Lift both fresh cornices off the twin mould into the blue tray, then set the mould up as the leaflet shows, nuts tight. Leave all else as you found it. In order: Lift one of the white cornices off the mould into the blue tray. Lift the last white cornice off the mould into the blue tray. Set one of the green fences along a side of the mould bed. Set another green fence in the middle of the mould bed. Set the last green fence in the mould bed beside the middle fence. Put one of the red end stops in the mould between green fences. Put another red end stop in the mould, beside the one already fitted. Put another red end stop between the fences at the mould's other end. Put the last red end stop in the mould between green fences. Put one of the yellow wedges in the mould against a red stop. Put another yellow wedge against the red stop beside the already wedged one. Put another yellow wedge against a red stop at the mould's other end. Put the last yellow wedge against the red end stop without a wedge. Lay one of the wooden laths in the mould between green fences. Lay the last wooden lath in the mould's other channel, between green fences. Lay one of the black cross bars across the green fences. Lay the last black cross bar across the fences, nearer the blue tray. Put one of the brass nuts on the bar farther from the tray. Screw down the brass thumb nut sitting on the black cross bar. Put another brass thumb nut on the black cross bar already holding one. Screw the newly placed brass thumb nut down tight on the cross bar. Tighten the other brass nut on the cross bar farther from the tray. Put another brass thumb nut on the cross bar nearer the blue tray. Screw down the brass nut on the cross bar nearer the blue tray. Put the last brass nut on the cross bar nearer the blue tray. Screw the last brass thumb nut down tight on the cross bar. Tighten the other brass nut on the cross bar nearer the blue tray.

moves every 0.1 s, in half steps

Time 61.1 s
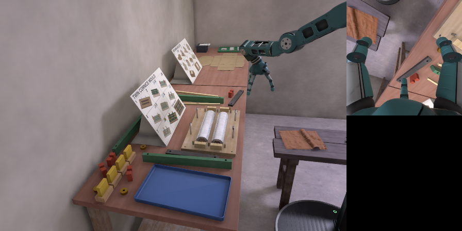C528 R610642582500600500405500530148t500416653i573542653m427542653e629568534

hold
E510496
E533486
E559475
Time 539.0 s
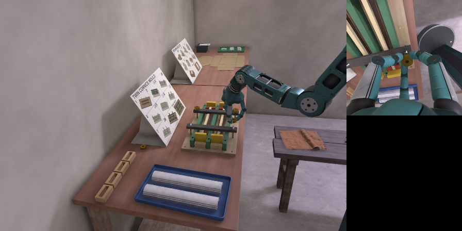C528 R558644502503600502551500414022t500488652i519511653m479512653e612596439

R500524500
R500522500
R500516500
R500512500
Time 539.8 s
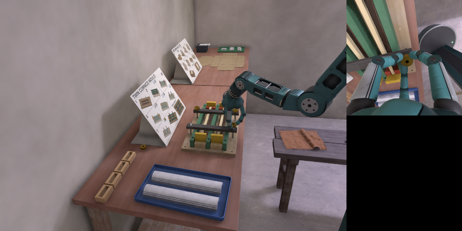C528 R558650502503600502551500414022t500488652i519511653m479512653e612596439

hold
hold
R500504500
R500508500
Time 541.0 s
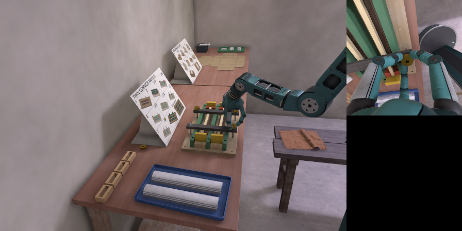C528 R558651502503600502551500414024t500487652i520512653m478513653e612596439

R504502494498500502500t500497500i501501500m498501500
R504502492t500497500i502501500m497502500
R504500494498500504500t500486500i507504500m493504500
R502500494t500485499i506503499m495503499
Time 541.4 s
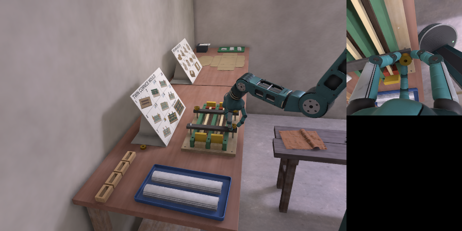C528 R559652501502600501551500414033t500481653i523513653m475514653e613597438

R502500496498500502500t500486499i503502499m498501499
R502500496498500502500t500496500i499500500m501499500
Rt500501501m503498500
Rt500503501i499499500
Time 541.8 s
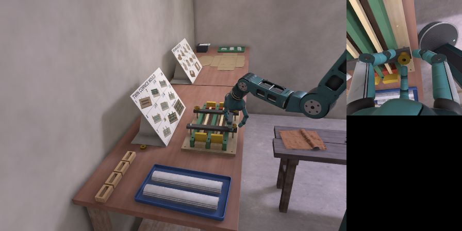C528 R559652500500600500551500414044t500470652i525515653m473515653e614597438

hold
Rt500501500
Rt500503500i497498500m502499500
Rt500509500i492496500m507496500
R500500500500502500500t500512500i490494500m510494500
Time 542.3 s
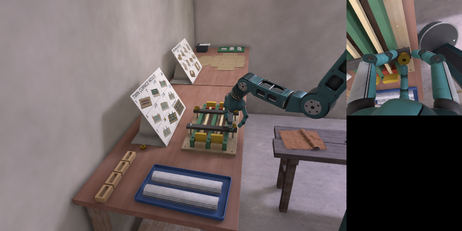C528 R559652500500600500551500414036t500474653i522513653m477513653e614597438

R500500500500506500500t500505498i495497498m506497498
R500500500500508500500t500513493i484491491m517490491
R500500500500516500500t500523487i472484480m527484481
R500498500500530500500t500523488m526485483
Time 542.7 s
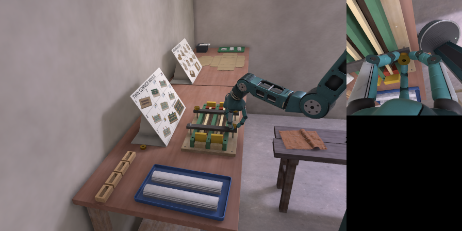C528 R559652500500600500547500412023t500480652i517510651m483510651e614597438

R500498500500562500500t500520490i476486485m523487486
R500498500500592500500m522487486
R498498500500610500500i477486485
R498498500500614498500t500523488i474484482m525485483
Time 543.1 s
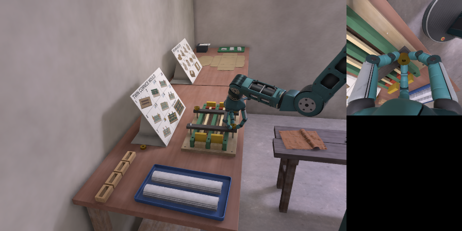C528 R559652500500600499490499401022t500480652i516510651m484509651e607594440

R500498500500614498500t500526485i471483478m528483479
R500496500500614500500t500528483i468481475m531482476
R500496500500614500500i468481475
R500496500500614500500
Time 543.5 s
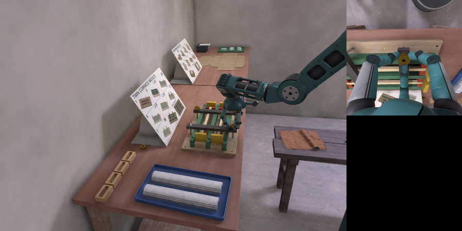C528 R559652500500600500421500439022t500480651i516509651m484509651e596586448

R500496500500614500500
R502496500500606500500
R502496500500568498500
R502496498500528498500t500526485i471482478m528483479
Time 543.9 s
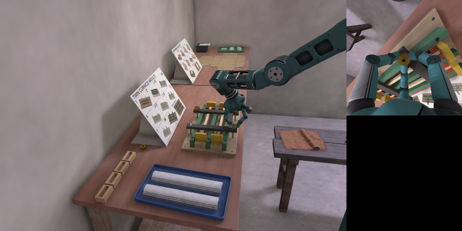C528 R559652500500600500400500501022t500480651i516509651m484509651e588573459

Ri470481477m529482478
Rt500522488i476484483m523485484
Rt500516492i482488489m518489489
R502496498500496500500t500506498i493496497m506496497
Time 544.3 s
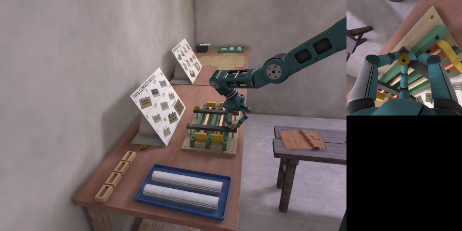C528 R559652500501600500400500506022t500480651i516510651m483510651e587572459

R502498498500494500500t500499500i501500500m499500500
R502498498500488500500t500499500
R502498498500478500500t500498499i501501499m499500499
R500500500500444502500t500498499i501501499m499501499
